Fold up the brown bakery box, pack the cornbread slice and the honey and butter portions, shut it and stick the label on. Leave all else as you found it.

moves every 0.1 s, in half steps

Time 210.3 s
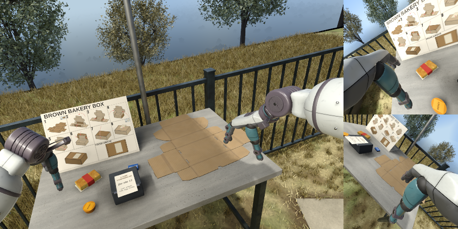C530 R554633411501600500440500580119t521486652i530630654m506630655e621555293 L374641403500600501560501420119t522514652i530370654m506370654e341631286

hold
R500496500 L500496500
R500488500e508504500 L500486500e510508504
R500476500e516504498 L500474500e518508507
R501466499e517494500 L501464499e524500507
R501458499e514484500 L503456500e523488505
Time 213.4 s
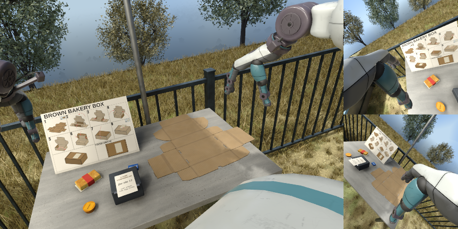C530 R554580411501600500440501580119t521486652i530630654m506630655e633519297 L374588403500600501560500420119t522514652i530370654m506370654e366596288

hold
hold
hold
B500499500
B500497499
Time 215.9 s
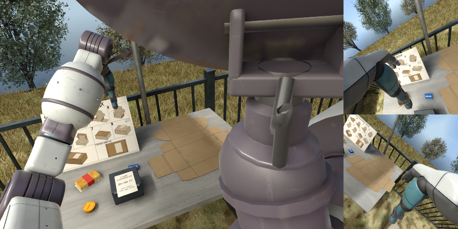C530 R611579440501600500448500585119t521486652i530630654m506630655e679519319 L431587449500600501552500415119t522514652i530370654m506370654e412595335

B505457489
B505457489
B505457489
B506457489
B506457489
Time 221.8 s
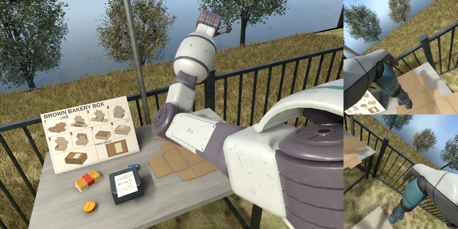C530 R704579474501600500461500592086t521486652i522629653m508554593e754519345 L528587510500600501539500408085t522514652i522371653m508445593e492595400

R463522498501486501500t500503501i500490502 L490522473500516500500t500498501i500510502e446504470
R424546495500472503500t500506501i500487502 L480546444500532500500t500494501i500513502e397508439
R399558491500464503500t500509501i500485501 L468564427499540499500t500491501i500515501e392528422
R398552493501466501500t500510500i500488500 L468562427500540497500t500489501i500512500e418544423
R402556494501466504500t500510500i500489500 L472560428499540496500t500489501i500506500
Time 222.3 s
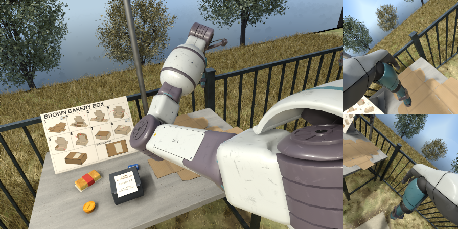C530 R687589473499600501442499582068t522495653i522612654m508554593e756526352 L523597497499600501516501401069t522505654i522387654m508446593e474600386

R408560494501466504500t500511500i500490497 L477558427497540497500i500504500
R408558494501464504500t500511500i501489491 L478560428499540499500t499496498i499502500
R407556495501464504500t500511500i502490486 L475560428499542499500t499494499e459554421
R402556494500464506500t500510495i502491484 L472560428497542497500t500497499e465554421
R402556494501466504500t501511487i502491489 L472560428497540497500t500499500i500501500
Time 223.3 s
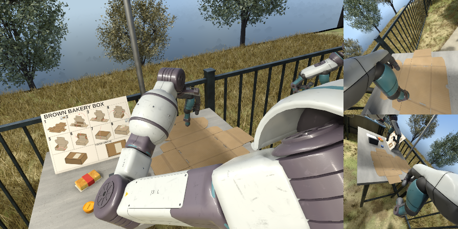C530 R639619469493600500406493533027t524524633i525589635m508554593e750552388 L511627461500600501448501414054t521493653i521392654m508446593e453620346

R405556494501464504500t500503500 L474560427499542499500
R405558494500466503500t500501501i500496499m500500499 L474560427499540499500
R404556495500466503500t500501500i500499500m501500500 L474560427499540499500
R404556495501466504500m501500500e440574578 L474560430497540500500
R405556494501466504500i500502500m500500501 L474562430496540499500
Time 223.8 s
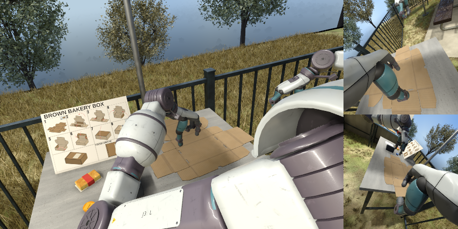C530 R614633468490599498401490503024t524527633i525587635m509554593e738572409 L505642443499600501422500438053t521493653i521392654m508446593e447623328

R405556494503466503500 L479570432496540499500
R404558493503464503500 L491580441499538499500
R404556495501466504500 L514590469499526499500
R405558494501466504500e413566560 L532590495499512499500
R411564494501470501500 L530562507
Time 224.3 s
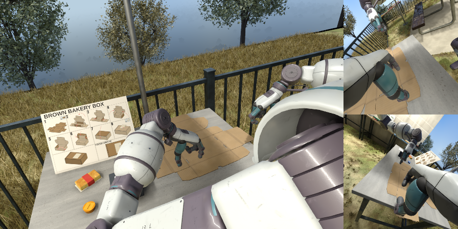C530 R590648466488599495405487472024t524528633i525589635m508554593e718591425 L505662432500600500408500460053t521493653i521392654m508446593e449628320

R416570491501476501500 L513524504
R426578484501484501500
R442582479 L500500497
R467556485
R489522494
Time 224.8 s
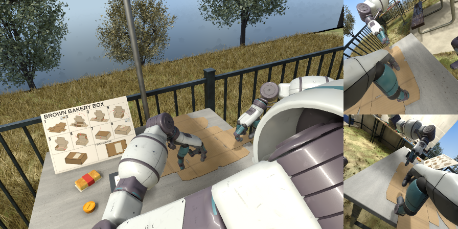C530 R573666462488599494409486460024t524528633i525589635m508554593e702604432 L507665432500600500408500460053t521493653i521392654m508446593e450629320

hold
hold
R503538500e500508497 L499520501
R504574501e494522492 L499538504
R504586501e490530490 L499552504
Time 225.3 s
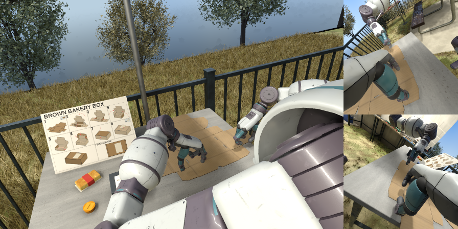C530 R574671462488599495409486460024t524528633i525589635m508554593e701606431 L507667433500600500409500460053t521493653i521392654m508446593e451630320

R500558503501500501500e491524492 L499548504
R494532497e493514499 L500550500
R484512490 L500546497
R477506489 L500542497
R477506495499500501500
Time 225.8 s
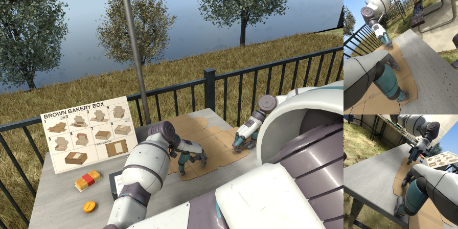C530 R572681461487599495409486460024t524528633i525589635m508554593e698610431 L507675433500600501409501460054t520494653i520393654m508446593e452632319

R483506500 Lt502498501i501498501
Rt500500501
Lt502497501
Rt500501501 Lt502496501i501496501
hold
R492502500 Lt502496501i502496501
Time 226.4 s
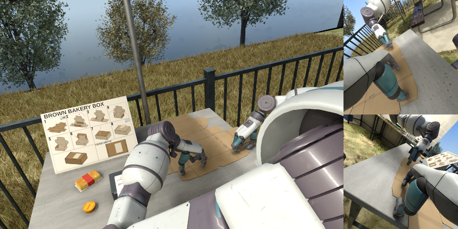C530 R571680461487599495409486460026t525526633i525589635m508554593e698610431 L507675433501600501408501460054t521494653i521394655m508446593e452632319

R493494499t499503500 Li502495501
R493486499
R492480500 Lt502496500i501495500
R487470499499500504500t500505498 Lt500496500i500501500m500500499
R483464497496500507500 L500544497t500488500i500510500m500500496
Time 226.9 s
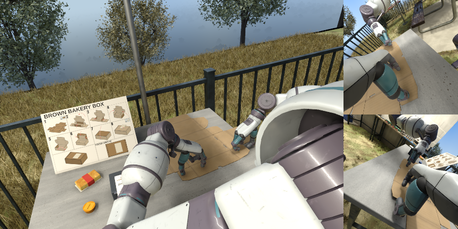C530 R571676460486599495409485460027t524525635i525589635m508554593e699609431 L507675434501600501409501460053t521493653i522393655m508445593e452632319

R477462495493500510500 Lt501480499i501519499
R472464492494500511500t501506498 Lt501482499i501515499m500500496
R466470489494498511500e494498503 Lt501486500i501510500m500500496
R467476490494498509500t501507498 Lt501491500i501506500m500500496
R493484501494500509500 Lt501494500i501503500m500500496
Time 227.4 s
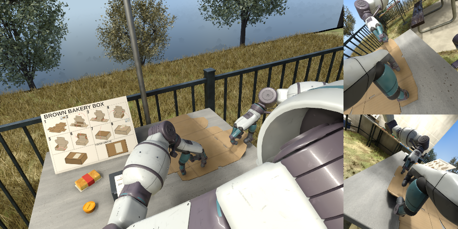C530 R566667458478597491411476461024t524528632i525589635m508554593e699608431 L507675434501600501408501460051t521491653i521395654m508445587e453632319

R524496515494500509500 Lt501496500i501502500m500500496
R541520524494500509500t501501501 Lt501498501i501502501
R541544524t500497501 L497542497499500501500t501499501i501502501m500500499
R520564514497500503500t500496501 Lt501500501i501501501m500500502
R503566508 Lm500500504
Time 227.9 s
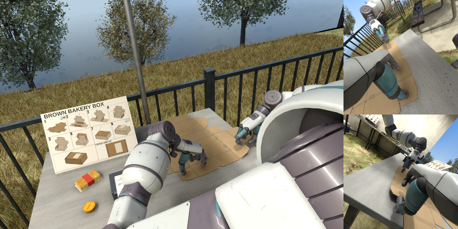C530 R573673461473596488413470461022t524530633i525589635m508554593e703611427 L507675433500600501408501460050t521490653i521394654m508445583e452632319

R493546501e491514497 Lt501500500i501499500m500500504
R496520504 Lm500500504
Lt500501500
Lm500500502
Lm500500502
hold
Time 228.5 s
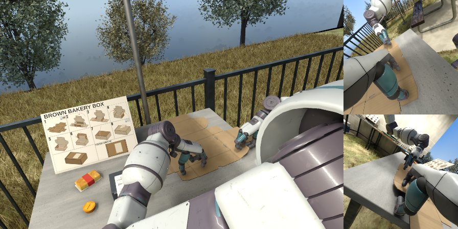C530 R573678461473595488413470461023t524528633i525589635m508554593e702613426 L507675434500600501408501460050t521490653i521393654m508446590e452632319

R496504504 Li500499501
R496506507 Lm500500501
R494506509
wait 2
R497504503
R494504503500500500500t500499501
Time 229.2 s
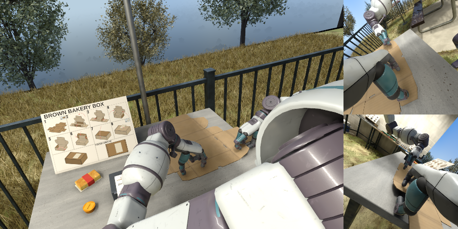C530 R572678462473596489413471462023t524528633i525589635m508554593e701613427 L507675433501600501408501460050t521490653i521394654m508446591e452632319

R482506496501500499500
R467508490501500496500t499499501
R459512485
R460510489
R472490492496500510500
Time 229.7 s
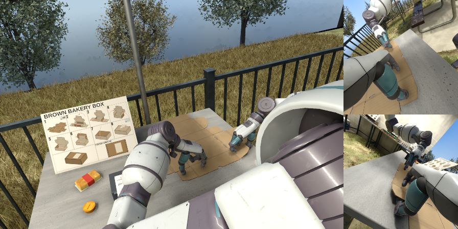C530 R565679459475596490412473461025t524527634i525589635m508554593e697614428 L507675433501600501408501460050t521490653i521394654m508446591e452632319

R477468495490500521500t500500499
R477454495486500528500e507518484
R469454492486500528500e498520487
R456466488492500520500e487518496
R445478482497500506500t501501499e477510509
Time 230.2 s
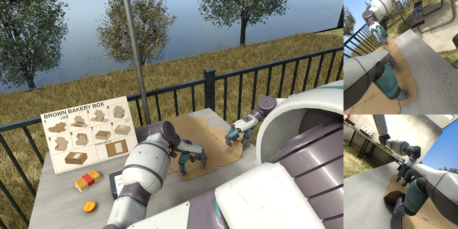C530 R557668455457588482419453464025t524527633i525589635m508554593e697619426 L507675433501600501408501460050t521490653i521394654m508446591e452632319

R438496478503500491500t501501500e465498524
R438512478507500482500t501502500e457488536
R443530481510500476500
R452538484510500476500
R469530492507500484500t500501500
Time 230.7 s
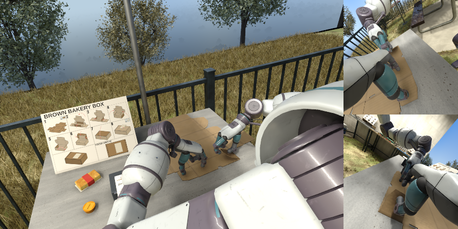C530 R544673449472595488413469462024t525528633i525589635m508554593e686617433 L507675433501600501408501460050t521490653i521394654m508446591e452632319

R486514500504500493500
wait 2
R499504504
Rt499500500
hold
R497506503t499499500
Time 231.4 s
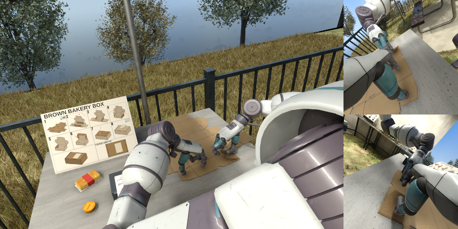C530 R544673449473596489412471461023t524529633i525589635m508554593e684616434 L507675433501600501408501460050t521490653i521394654m508446591e452632319

hold
hold
hold
R517486514494500509500
R537470522489500520500
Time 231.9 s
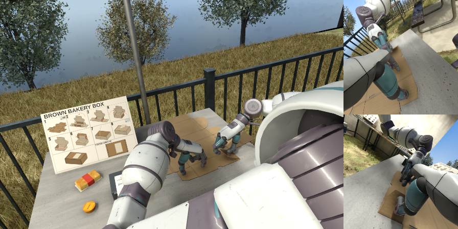C530 R546671450470594487414467462024t524528633i525589635m508554593e686617434 L507675433501600501408501460050t521490653i521393655m508446591e452632319

R555468529488500527500t501499501
R558482529489500526500e552512461
R546496525493500516500
R529504519
R519510513497500500500t500500499
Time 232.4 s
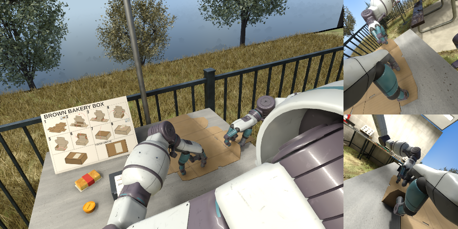C530 R557667454457588482420453464024t524527634i525589635m508554593e696618426 L507675433501600501408501460050t521490653i521394655m508446591e452632319

R519508515
R519512513
R519512513 L497540497
R514494511 L497520497
R510472510 L497498506
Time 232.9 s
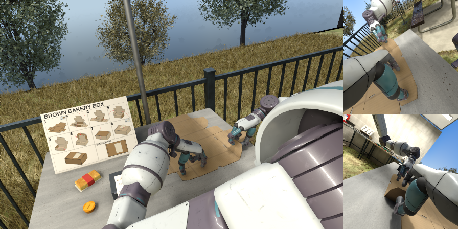C530 R562667457457588481419453465024t524527633i525589635m508554593e699618425 L507675433501600501408501460050t521489653i520393655m508446591e452632319

R507456507e513474507 L502488541
R510456504501500499500e516470507 L508482578
R510466496511502494500 L514482600t500502500i500499500m500500502
R506480489521504487500 L514488603
R504486482525504483500 L513486605
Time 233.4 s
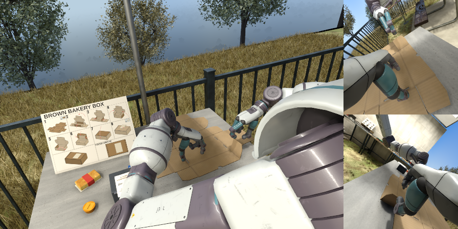C530 R564658457462592491416462462024t524527633i525589635m508554593e704610427 L509671454500600500408500460053t521492653i521392655m508446593e458632337

R501486479528504483500 L508490595
R501486479528504483500 L505508561
R501486479528504483500 L503530523
R503486480528504483500 L500544500
R501486479528504483500 L500540497
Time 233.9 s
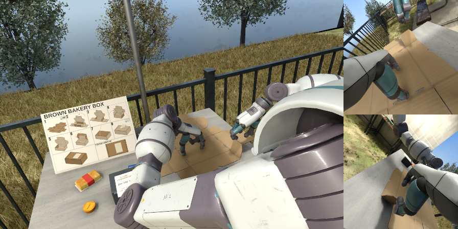C530 R565654453476596516410485458024t524527633i525589635m508554593e707601429 L510675465500600500408500460053t521492653i521392655m508446593e464631349

R501486479528504483500 L500528497
R500488483527504484500
R500494492517504488500e494490509 Lt501500500
Li501500500
hold
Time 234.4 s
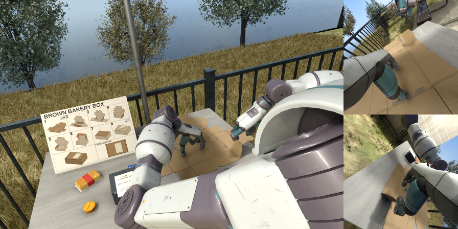C530 R565651451486594532408500460024t524527633i525589635m508554593e706597432 L510675465501600501408501460053t521493653i521392655m508446593e465632349

hold
hold
Lt501499501
hold
R499500501 Lt502499501i501499500
hold
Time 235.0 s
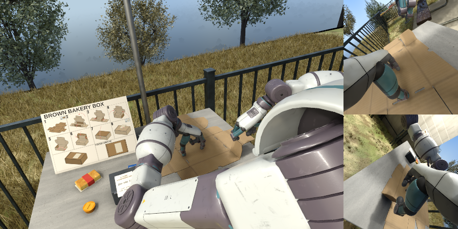C530 R565651451486594532408500460024t524527633i525589635m508554593e706597432 L510675465500600501408500460053t521492654i521392654m508446593e465632349

hold
R500502503
hold
Rt502515502i504493503m500497504 Lt502500500
Rm499503510
Rt501513502i504493503m499504510 Li500500501
Rt500505502i502493502m499504510
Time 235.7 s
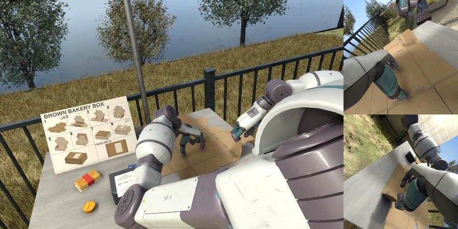C530 R565651450486594532408500460009t526540635i529583638m508554600e706597431 L510675465500600501408500460053t521492653i522392654m508446593e465632349

Rt499501503i501492502m500505510 Lt502500500
Rt499499504i500492502m500506510
Rt499498505i500492501m500507510
Rt499497506i500496502m499508509
Rt498497506i500499503m500508509
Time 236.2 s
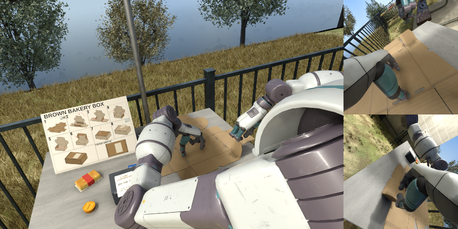C530 R565651450486594532408500460008t525540641i530571641m507564617e706597431 L510675465501600501408501460053t521493653i521392655m508446593e465632349

Rt499497504i500502503m500506508 Lt502499500i500499500
Rt499497504i500503504m500504506
Ri500503503m500502505
Rt499498503i500504504m500502505 Lt502499500i501499500
R497510506t501497502i500502502m500501503
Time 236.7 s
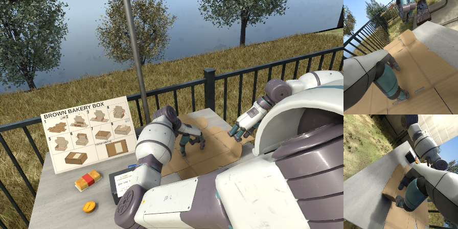C530 R565651450486594532408500460017t523536648i530575647m507571628e706597431 L510675465501600501408501460053t521492653i521392655m508446593e465632349

R496526510t499496504i500502502m499501503 Li501499500
R495540514t500500502i500503502m499501503
R495544517t499500502
R493542518t499497501i500503502m500501503
R493540518i500503502m500501503
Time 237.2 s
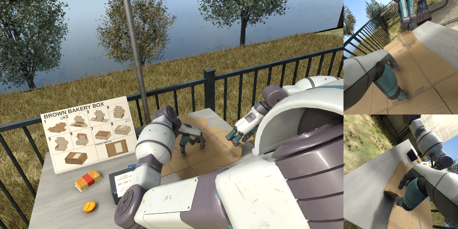C530 R564660453486594531408500460023t523533652i530580650m506573632e704601431 L510675465501600501408501460053t521492653i521392655m508446593e465632349

R495542517t499495502
R495542517t499496501i500503501m500501503
R496534513i500503502m500501503 Li500499500
R497518509
Ri500502501m500501503
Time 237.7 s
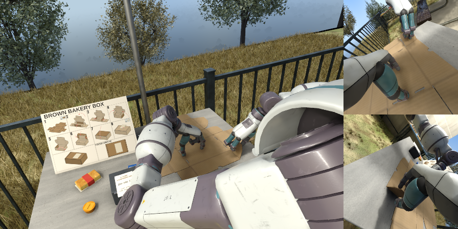C530 R563668456486594531408500460032t522528653i530585653m506575637e702604431 L510675465501600501408501460053t521492653i521392655m508446593e465632349

Ri500503501m500501503
Ri500503501m500501503
Rt497505501i501495500m500495501 Lt503499501
Rt498508500i501494500m500495501
Rt499509500i501494500m500495501
Rt501511499i500494499m500495501
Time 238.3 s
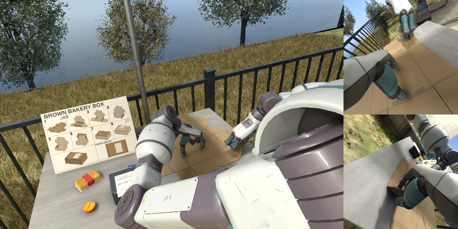C530 R563668456486594532408500460022t520534653i531581654m506571641e702604431 L510675465500600501408501460053t521492653i521392655m508446593e465632349

Rt501511499i499493499m500495501
Rt501511499i499493499m500495501
Rt502511499i500493499m500495500
Rt502511498i500493498m500495500
Rt503512497i500492498m500495500
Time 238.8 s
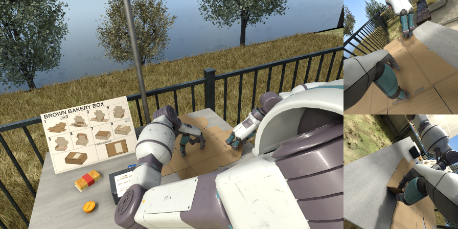C530 R563668456486594532408500460002t521547653i531572652m506565643e702604431 L510675465500600501408500460053t521492654i521392655m508446593e465632349

Rt502515496i499493498m501495500
Rt503516495i500493498m501495500 Lt503499500
Ri499492497m501495500
Ri499492497
R496502510494500497500t501516494i499491496
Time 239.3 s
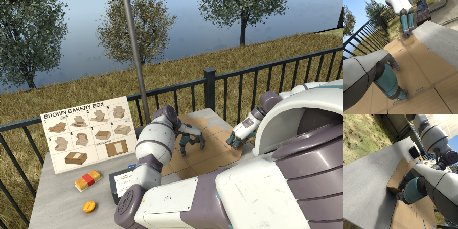C530 R563667456486594532408500460000t522547653i530567651m507565645e702604431 L510675465500600501408501460053t521492653i521392654m508446593e465632349

R488494524484500493500 Lt503500500i501499500
R479488538476500490500e454490536
R474490547474500489500t502516494i500492497
R474496547473500488500t501516494
R472500546473500488500
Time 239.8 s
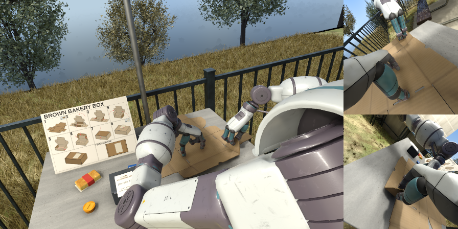C530 R560665463493599514409499459000t523548653i530566651m507565647e692603438 L510675465500600501409500460054t523493653i521390654m508446593e465632349

R472508546474502489500t499516494 Lt501499500i502501501
R472520546476502488500
R475530543476500488500t497517494 Lt501499500i502502501
R476536538477500489500
R481544534479500490500 Lt500499500
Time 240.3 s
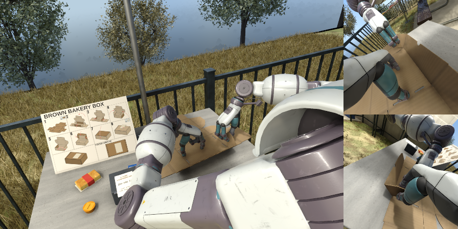C530 R554667471503600493409500460000t521547653i530565650m507565646e676605444 L510675465500600501409501459054t522493653i520391655m508446593e465632349

R483550528479500490500 Li503502501
R489546520482500493500
R493530510490500496500 Lt500498501i503503501
hold
Lt499498501i502503500
